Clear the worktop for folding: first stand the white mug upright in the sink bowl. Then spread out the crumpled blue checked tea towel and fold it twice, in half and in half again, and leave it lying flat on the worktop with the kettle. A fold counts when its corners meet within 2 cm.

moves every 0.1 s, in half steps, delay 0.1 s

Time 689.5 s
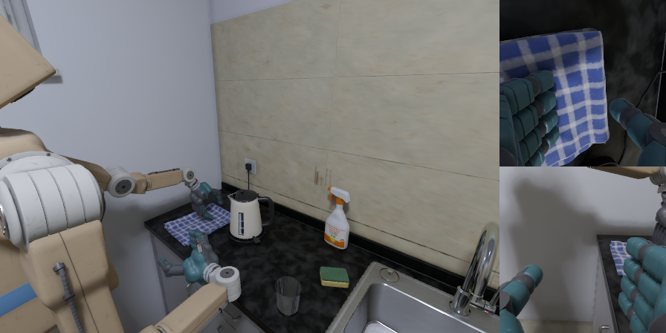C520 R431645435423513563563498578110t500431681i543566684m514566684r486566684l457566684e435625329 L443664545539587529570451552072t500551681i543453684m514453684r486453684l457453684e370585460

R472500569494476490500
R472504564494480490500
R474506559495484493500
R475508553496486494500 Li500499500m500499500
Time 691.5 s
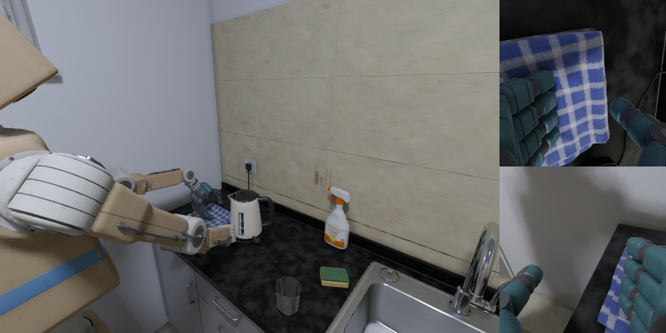C520 R413661476409527531533500595110t500431681i543566684m514566684r486566684l457566684e452595390 L443664546539587529570451552072t500551681i543453683m514453683r486453683l457453683e370586460

R503494486
R501494485498500499500
R502494483 Li500497501r500497501l500497501
R503494481 Lm500497501
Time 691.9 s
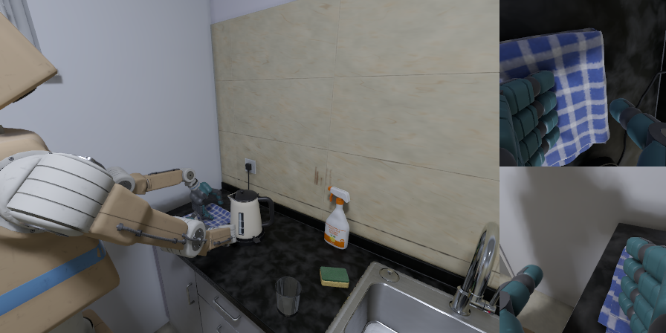C520 R414661475409528531532499595110t500431681i543566684m514566684r486566684l457566684e451599386 L443664546539587529570451552072t500551681i543453683m514453683r486453683l457453683e370586460

R503494481
R503494481
R503496481
R504496484
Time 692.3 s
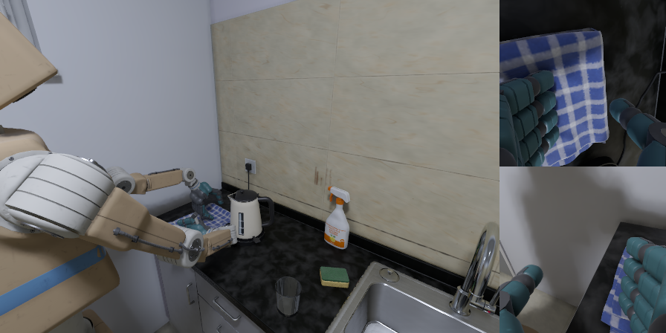C520 R415661473409528531532499595110t500431681i543566684m514566684r486566684l457566684e450603382 L443664546539587530570451552072t500551681i543453684m514453684r486453684l457453684e370586460

R504496484 Li500498500m500498500r500498500l500498500
R503494486
R503494486
R503496486
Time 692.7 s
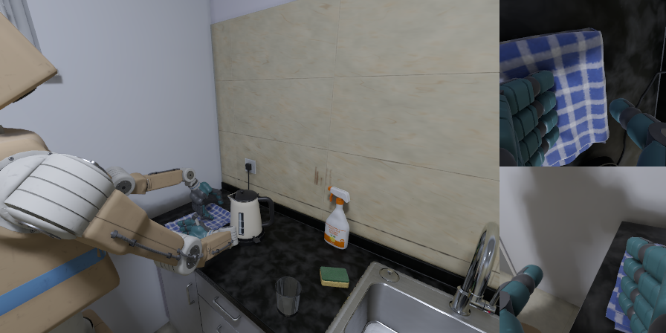C520 R415660471409528531532499595110t500431681i543566684m514566684r486566684l457566684e449605379 L443664546539587530570451552072t500551681i543453684m514453684r486453684l457453684e370586460

R503496486
R504494488
R503496490
R502496492 Lm500498500
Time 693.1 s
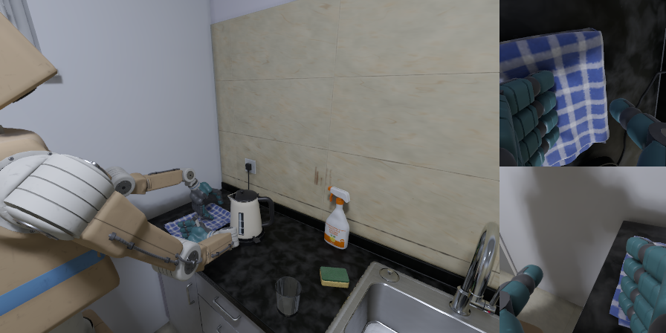C520 R416661469409528531533500595110t500431681i543566684m514566684r486566684l457566684e449607377 L443664546539587530570451552072t500551681i543453684m514453684r486453684l457453684e370586460

hold
R498494495l500499499 Li500498500
hold
Ll500498500
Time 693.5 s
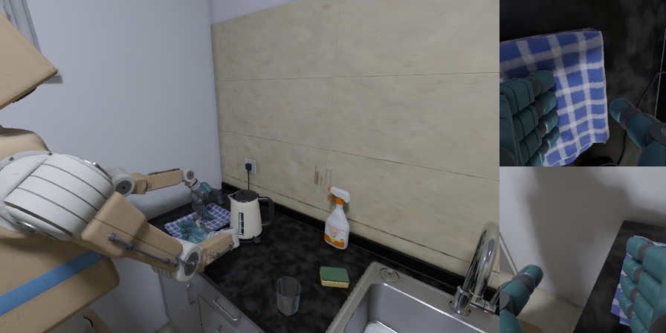C520 R416660468409528531532500595110t500431681i543566684m514566684r486566684l457566684e449607377 L443664546539587530570451552072t500551681i543453684m514453684r486453684l457453684e370586460

hold
hold
hold
R498494495
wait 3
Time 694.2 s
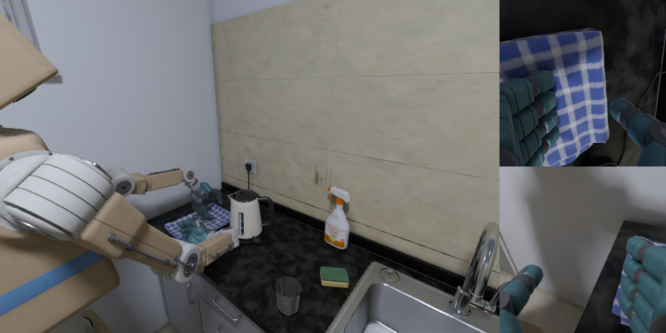C520 R416660468409528531533500595110t500431681i543566684m514566684r486566684l457566684e449607376 L443664546539587530569451552072t500551681i543453683m514453683r486453683l457453683e370586460

R500490496
R500484496
R498478495
R497476496l500500499
R495478504l500500499
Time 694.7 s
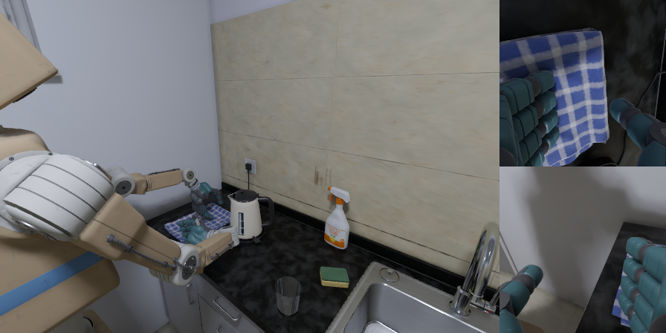C520 R416657468409528531533500595110t500431681i543566684m514566684r486566684l457566684e447609374 L443664546539587530570451552072t500551681i543453683m514453683r486453683l457453683e370586460

R494482512l500500499
R492486520l500499500
R490492524l500499500
R489496521l500500499
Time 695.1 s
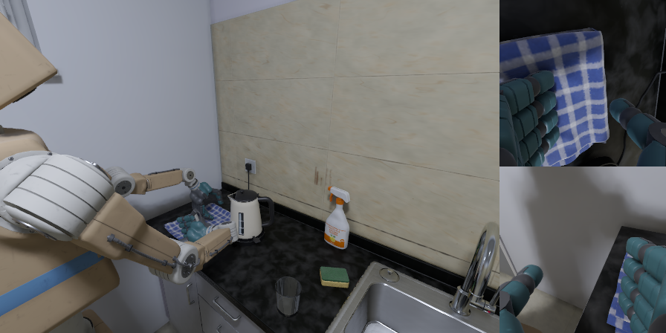C520 R415655472409528531532500595110t500431681i543566684m514566684r486566684l457566684e448606379 L443664546539587530569451552072t500551681i543453683m514453683r486453683l457453683e370586460

R490496515l500500499
R495494506l500500499
Rl500499500
Rl500499500
